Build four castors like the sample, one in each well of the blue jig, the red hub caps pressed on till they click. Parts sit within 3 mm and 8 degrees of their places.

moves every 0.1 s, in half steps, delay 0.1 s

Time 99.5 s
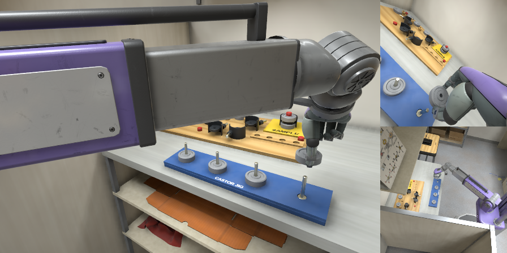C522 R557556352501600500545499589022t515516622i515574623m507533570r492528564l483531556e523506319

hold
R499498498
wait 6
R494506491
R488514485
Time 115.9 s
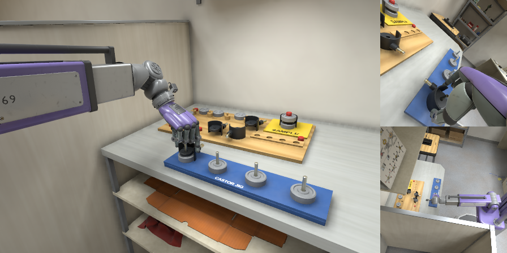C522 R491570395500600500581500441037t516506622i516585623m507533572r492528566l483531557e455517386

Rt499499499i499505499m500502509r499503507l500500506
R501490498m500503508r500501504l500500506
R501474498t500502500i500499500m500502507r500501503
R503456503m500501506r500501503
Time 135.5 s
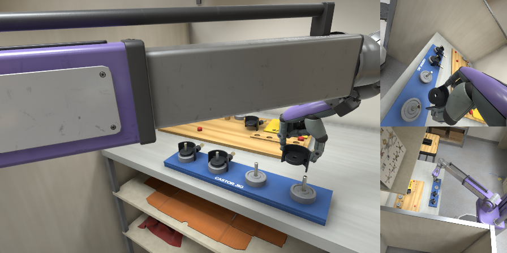C522 R553557355506600506428500569027t515513622i515578623m507532570r493529564l483531557e549507328

R504500484496480501500
R500500492
hold
hold
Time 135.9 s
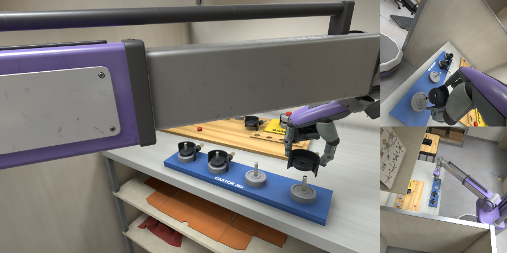C522 R554557352505600506420500560027t515513622i515578623m507532570r493529564l483531557e552507328

hold
hold
Rt500525494l501500500
R498496501
R496496501
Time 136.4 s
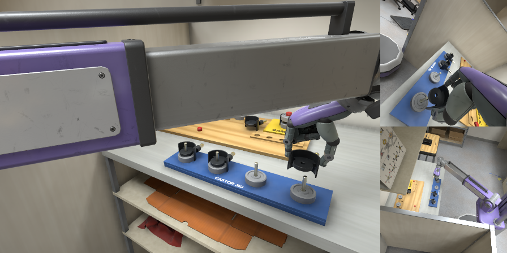C522 R554557352504600505420500560027t515513622i515578623m507532570r493529564l483531556e552507328

hold
hold
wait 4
R500502492
R500506485499502498500
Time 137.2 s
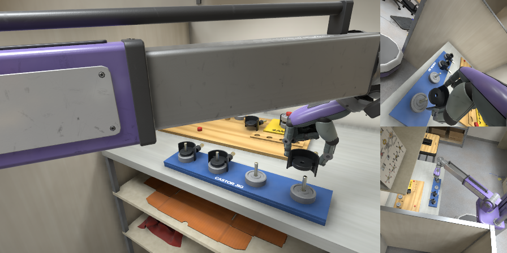C522 R553557352504600505420500560027t514513622i515578623m507532570r493529564l483531556e552507328

R502508483498502499500
R502508483497502497500
R501508487
R500506492
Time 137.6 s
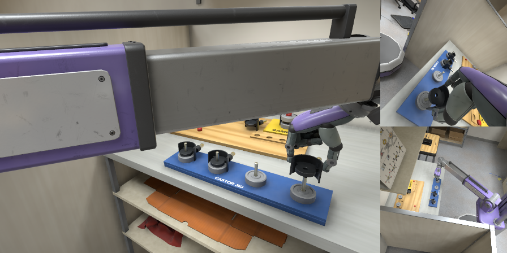C522 R554559349506600504421502561027t514513622i515578623m507532570r493529564l483531556e551508326

R499504496
R499504498
R498506499
R498506501
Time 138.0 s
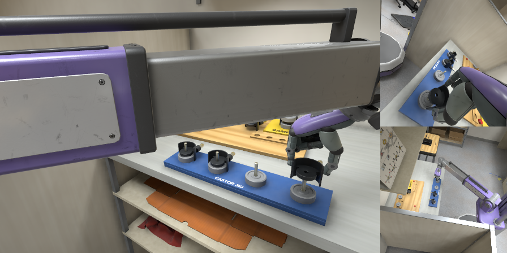C522 R554561348506600504421503561027t514513622i515578623m507532570r493529564l483531556e551509325

hold
hold
R499498498
hold
hold
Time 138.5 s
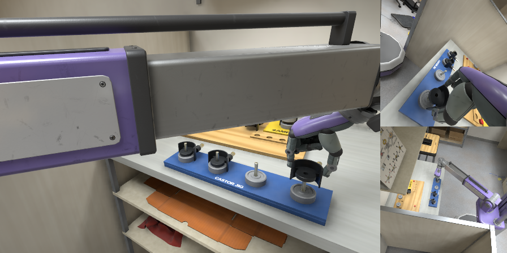C522 R554561348506600504421503561027t514513622i515578623m507532570r493529564l483531556e551510325

hold
R498502499t503525494
R498506499
R498516501
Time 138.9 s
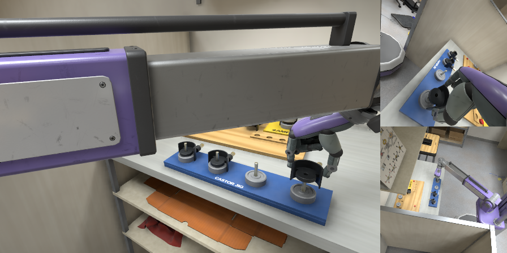C522 R554562348506600504421503561027t515513622i515578623m507532570r493529564l483531556e551510325

R500524500
R499530498
R499528498t501519496i502479497
R498520499t500507499i501493500
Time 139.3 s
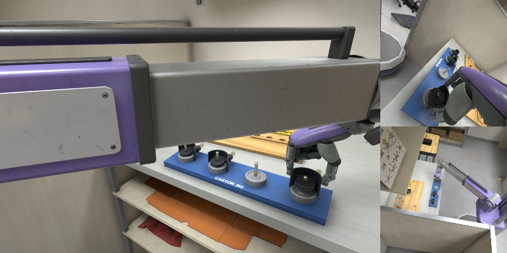C522 R554568348506600504421503561028t515513622i515578623m507532570r493529564l483531556e551515325

R498512501t500499500i500501500r500500501
Rr500501500
Rt500499500r500500499
Rt500499500i501500500r500500499
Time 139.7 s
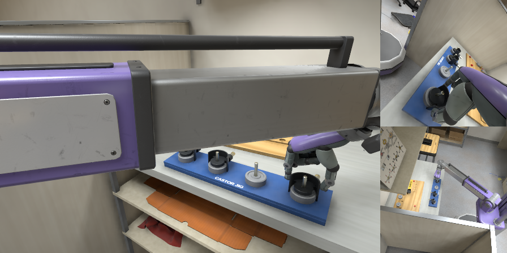C522 R554570348506600504421503561030t515511623i515581623m507532570r493529565l483531556e551517325

Rt500497500i500502500
Rt500494499i500507499m500501505r499500503l500499503
Rt500493499i500510499m500502509r499500507l499500505
Rt500497499i500507499m500502509r499500506l499501510
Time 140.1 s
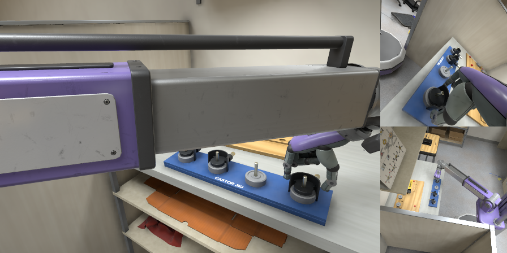C522 R554570348506600504421503561039t515505622i515587622m507533574r492529567l483530559e551517325

Ri500503500m500503509l500501509
Rm499502508r500501503l500500503
R499486498m499502507r500501503l500500505
R498468499500502500500r500501503
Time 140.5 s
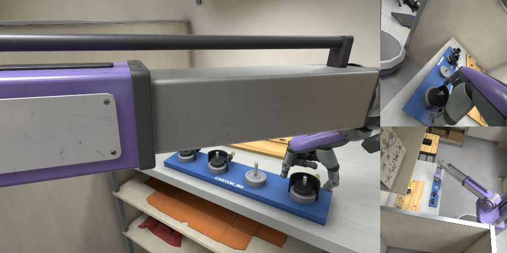C522 R554569348506600504421503561043t515505621i515590622m506536584r492530573l482531566e551516325

R495440503r499501503
R491420513500504500500r499501503l501501502
R479420539498510501500
R462438566499516502500m500500501l501501501
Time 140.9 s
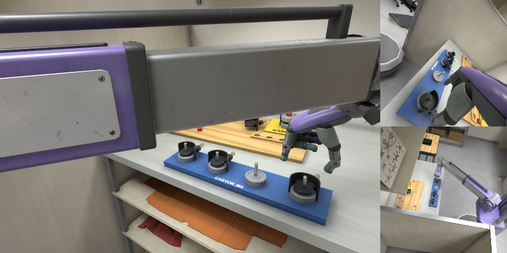C522 R552555351506600503423503564043t515505621i515590622m506536586r491531577l482531569e549504328

R447462595499522502500r500500501l500501501
R440480607501524502500
R437494614501524502500l500501501
R436498617501524504500
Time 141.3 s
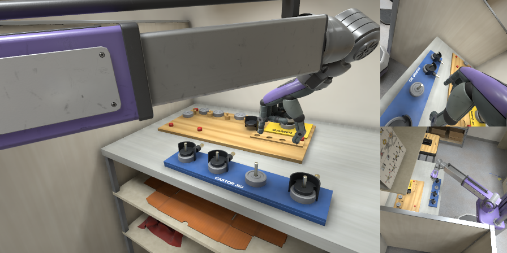C522 R541550372505600501434503575043t515505621i515590622m506536587r491531578l482532570e537500343

R434500617501520504500
R435500615501516504500
R436500617501514502500
R436500617501512502500
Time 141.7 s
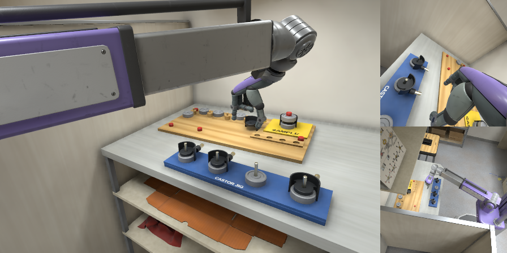C522 R528550396503600499444502583043t515505621i515590622m506536587r491531578l482532570e524500362

R435498615502508501500
R435498615503504503500
R440500607
R446500599
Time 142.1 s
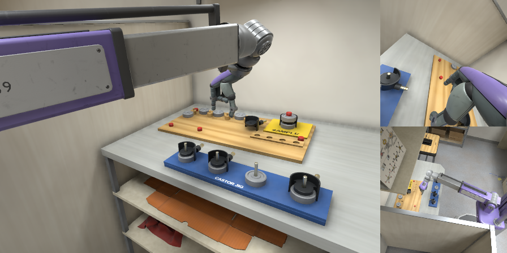C522 R515550419501600500447501585043t515505621i515590622m506536587r491531578l482532570e514500381

R457500578501500502500
R469498556
R481498530
R491498513
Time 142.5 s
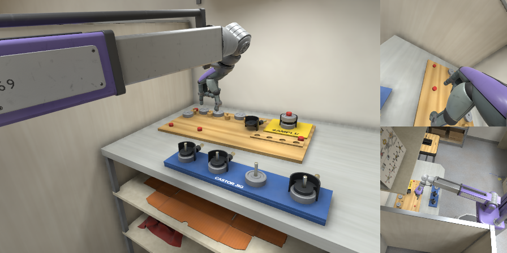C522 R509550431500600499447501585043t515505621i515590622m506536587r491531578l482532570e509500391

R497498503
hold
R499498498
hold
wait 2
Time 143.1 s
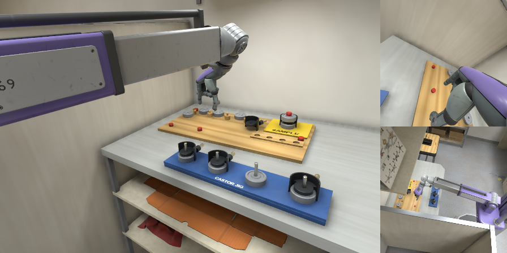C522 R508550432500600500447500585043t515505621i515590622m506536587r491531578l482532570e508501393

hold
R501498496
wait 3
B502498500
B510492500
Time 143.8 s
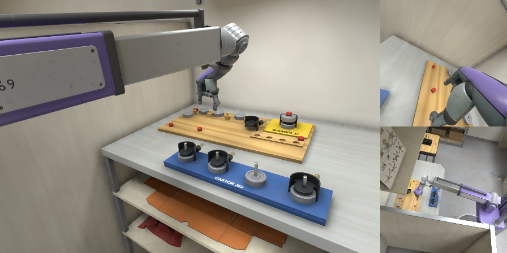C522 R508550432500600500447500585043t515505621i515590622m506536587r491531578l482532570e509501393

B522483500
B534474500
R506502500501500502500 B542468500
B547464500
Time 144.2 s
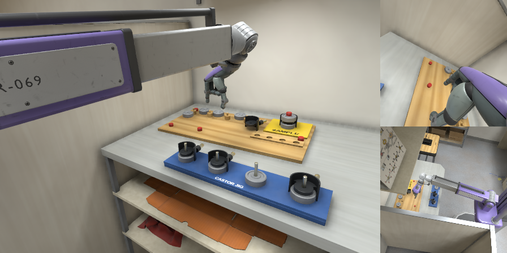C522 R518550435501600500447500585043t515505621i515590622m506536587r491531578l482532570e518501395

B547463500
B544465501
B537471500
B528479500
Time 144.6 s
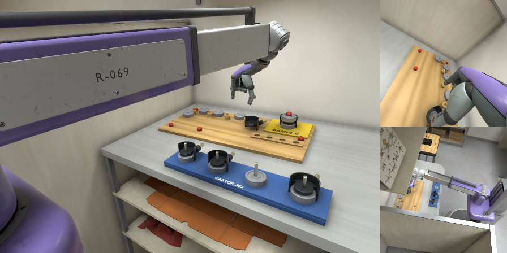C522 R544550443500600500447500585043t515505621i515590622m506536587r491531578l482532570e546501404

B515488500
hold
hold
hold
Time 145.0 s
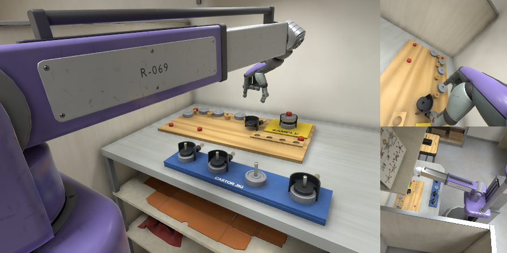C522 R550550445500600500447500585043t515505621i515590622m506536587r491531578l482532570e550500405

hold
hold
hold
hold
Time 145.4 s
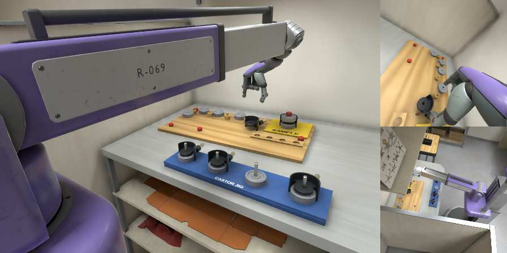C522 R550550445500600500447500585043t515505621i515590622m506536587r491531578l482532570e551501406

R499520498
R501542498
R503552497
R505548495
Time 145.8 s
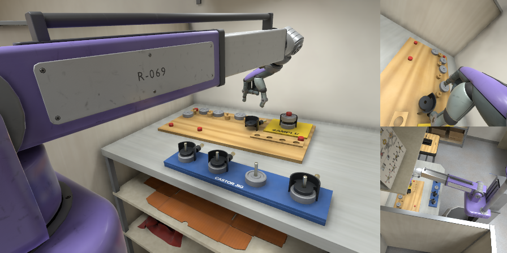C522 R551557445500600500447500585043t515505621i515590622m506536587r491531578l482532570e551507406

R503536495
R503522495
R501508498
hold
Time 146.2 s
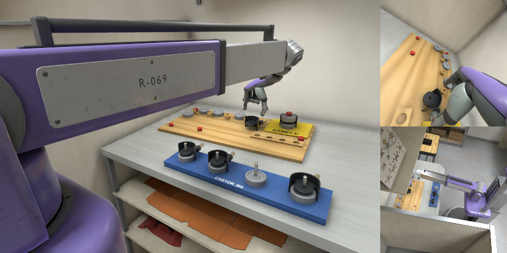C522 R551563445500600500447500585043t515505621i515590622m506536587r491531578l482532570e552512405

hold
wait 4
R498502499
R498506499
R496516499
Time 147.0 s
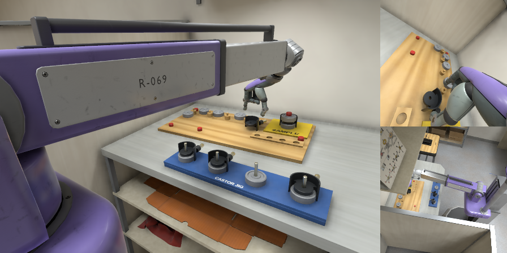C522 R551563445500600500447500585043t515505621i515590622m506536587r491531578l482532570e551512405

R495524497
R496530499
R498530499i500498500
R499522498t500504501i500495501
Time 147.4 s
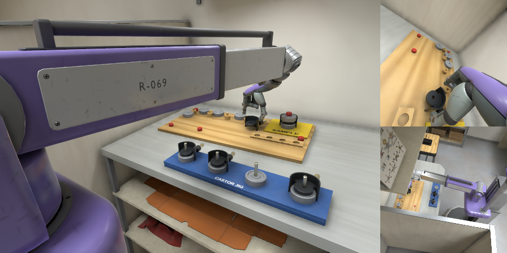C522 R550569445500600500447500585043t515505621i515590622m506536587r491531578l482532570e551517406

R499512498
hold
R499500498t500502500i500496500
Ri500495500
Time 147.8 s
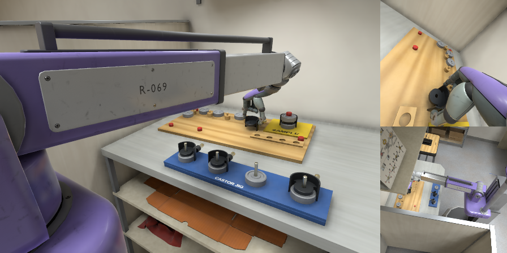C522 R550571445500600500447500585037t515508622i515585623m506536587r491531578l482532570e551519406

Ri500495500
Rt500502500i500493500
Rt500503500i500493500
Rt500501500i500498500
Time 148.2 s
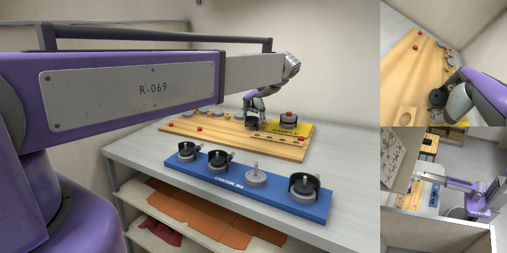C522 R550572445500600500447500585033t515509622i515579623m506536587r491531578l482532570e551519406

Rt501510499i501490500m500500498r500500498l501500499
Rt501520497i501481498m501498496r500499496l501499496
Rt502526495i503474496l502499496
Rm500498496r500499496l502499496
R499488498t501526494i503473495m500498496r500499496l502500496
